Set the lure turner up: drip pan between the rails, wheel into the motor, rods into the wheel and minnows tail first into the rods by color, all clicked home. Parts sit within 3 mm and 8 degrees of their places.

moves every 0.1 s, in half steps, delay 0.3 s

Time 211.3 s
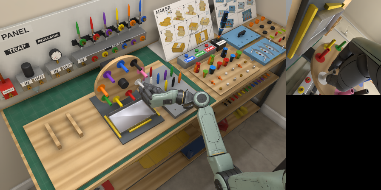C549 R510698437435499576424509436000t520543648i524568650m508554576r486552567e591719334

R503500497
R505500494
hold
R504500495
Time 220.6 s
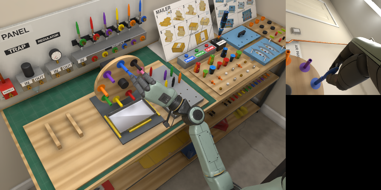C549 R501661413437494577447430452000t520544648i522569650m508554576r486552567e590724318

R498504506
R502502501
R503502497
R503500497
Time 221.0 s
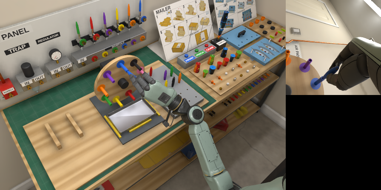C549 R501661413437494577448430452000t519544648i522570650m508554576r486552567e589724319

hold
hold
R503502500t502516495i503483494
Rt501505498i501494498
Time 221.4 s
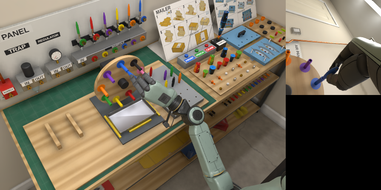C549 R501661413437494578447430452000t519544648i521570650m508554576r486552567e590724318

R506502492t500499500i500501500
R516502484
R537500471496500499500t500499500
R558502468493502496500i500499499
R575508495485504493500t500497500i500500499
R578516531476504488500t500493500i499505499m500499503r500499503
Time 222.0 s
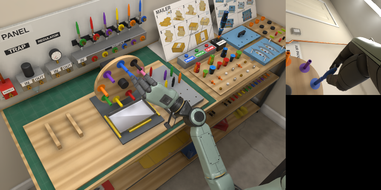C549 R504661410437495578447430453001t519543648i521573651m508554576r486552567e591724316

R567528569469504484500t501490500i499508500m500497505r500499506
R554538597463506482500m500499508r500499506
R541546610457508480500r500499507
R531550612455510478500m500500503r501499506
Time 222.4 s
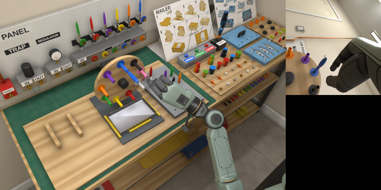C549 R520665412439510579441428464007t519538648i521576650m509553578r486551569e596726312

R526552610452510476500t500499501m499500503r501498505
R522550607449510473500
R519544599448512472500m500500503
R517540592448512472500m500500503
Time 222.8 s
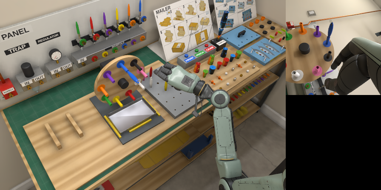C549 R528677436447544573429430490015t520532648i520581650m509552585r487549578e595721329

R516534581449510473500m500501502
R515530572449510473500m500501502
R513528563455508476500
R509526552463508479500
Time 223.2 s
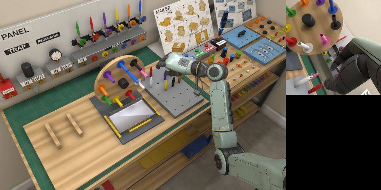C549 R533688457465578552417449521015t520531649i520581650m508551588r487548579e592709353

R508526546466508482500
R507526542469506484500
R506532536473504485500
R504536529477504486500
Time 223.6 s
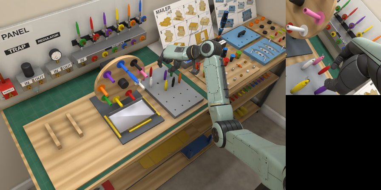C549 R537696469482595524412473539016t520531649i520581650m508552590r487548579e589692371

R502528520485502490500
R501518508494502495500
R499510502
hold
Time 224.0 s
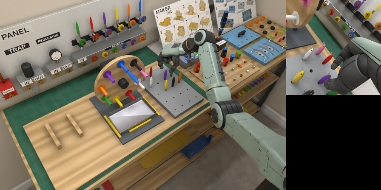C549 R539703476493600504412492546016t520531649i520581650m508552590r487548579e587676382

hold
hold
R500518500t500503500i500499500
R501536498t500506500i500495500
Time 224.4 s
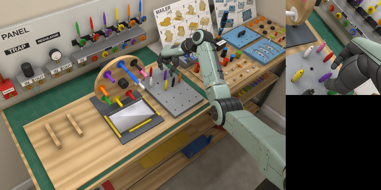C549 R540705476494600503412494547016t520531649i520581650m508552590r487548579e586673383

R501540498t500506500
R500532500t500506500i501495500
R500518500t500505500i501495500
R500504500t500505500i501495500
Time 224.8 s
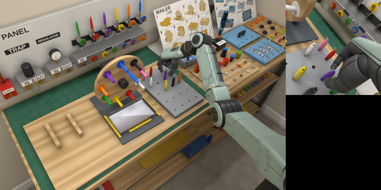C549 R540710476494600503412493547010t520535649i520578650m508552590r487548579e586675383

Rt499505500i500495500
Rt499505500i500495500
Rt500503499i500498499
Rt501506498i501494498m500500498r500501498
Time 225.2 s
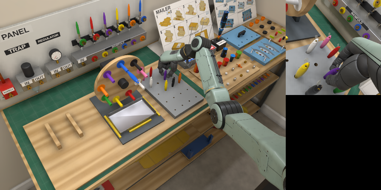C549 R540714476494600503412493547001t520542649i522572650m508552590r487548579e586676382

R500492500t502510496i502491496m500499496r500500496
R498480496502498501500
R496460483507498504500t502511497i502490497m500500496r500500496
R493446471514498509500i501490498m500500496r500500497
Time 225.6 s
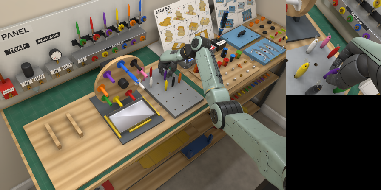C549 R540713476494600503412493547000t519543649i521571650m508552589r487549578e586676382

R489448460518496510500m500500496r500500497
R487456453522496511500i501490497m500500496r500501497
R487462450524496512500
R485464446525494513500m500500496r500501497
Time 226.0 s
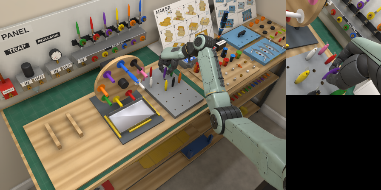C549 R538704472490599511412486545000t519544649i522570650m508552583r487548573e587681379

R482466438527494515500
R481468432531494516500m500501497r500501498
R479466425534492518500
R475464414540492521500m500502498r499502499
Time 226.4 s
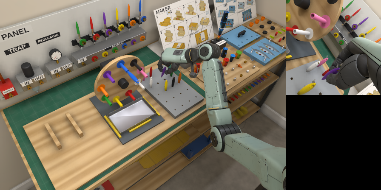C549 R535695462480594529412470537000t519543649i522570650m508552579r487550570e588694369

R473466404545492522500
R470468399546490523500
R468470398548490524500
R464474397548490524500
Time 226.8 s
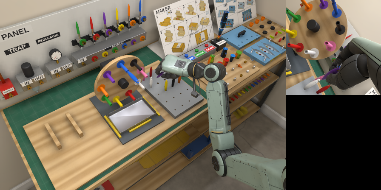C549 R530687445466578553417449522000t519543649i522570650m508554576r486551568e590709352

R455474395549490525500
R448476400546492526500
R443478409542492522500
R437478419539492519500
